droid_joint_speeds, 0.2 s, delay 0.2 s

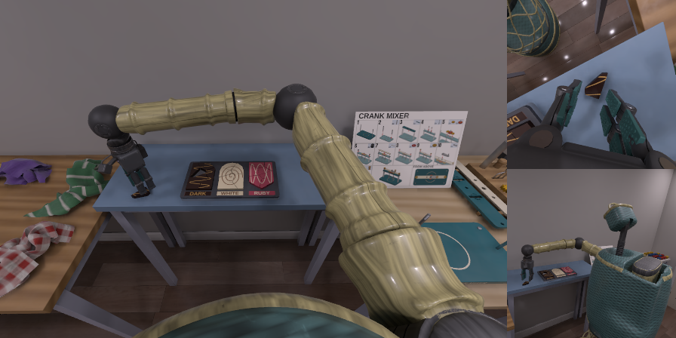R joints 95 9 86 92 -85 -87 -39, 688 203 52, 0 0 -100, 86 52 0, 44. Torso joints 576. Head -16 44. Camera 129 -22 569, 69 -20 -69, -28 -96 0

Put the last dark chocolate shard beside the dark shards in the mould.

[0.00, 0.00, 0.00, 0.00, 0.00, 0.00, 0.00, 0.60, 0.000, 0.00, 0.00]
